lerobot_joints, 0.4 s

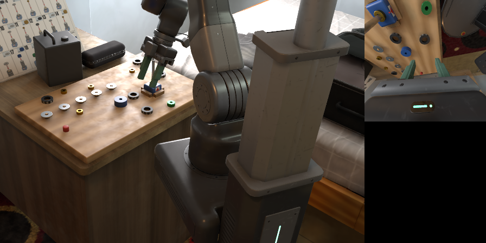R joints -2 39 98 31 53 55, 451 49 139, -12 40 -91, -96 -28 0, 52. Torso joints 453. Base. Camera -689 450 797, 75 -35 -55, -38 -92 6
{"j1.pos": -2.1, "j2.pos": 39.3, "j3.pos": 98.3, "j4.pos": 30.7, "j5.pos": 53.2, "j6.pos": 55.0, "grip.pos": 47, "t1.pos": 453.2, "forward.pos": 0.0, "left.pos": 0.0, "turn_left.pos": 0.0}

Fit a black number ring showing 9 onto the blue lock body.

{"j1.pos": -0.4, "j2.pos": 46.9, "j3.pos": 101.6, "j4.pos": 41.8, "j5.pos": 39.4, "j6.pos": 56.2, "grip.pos": 47, "t1.pos": 453.4, "forward.pos": 0.0, "left.pos": -0.1, "turn_left.pos": 0.0}
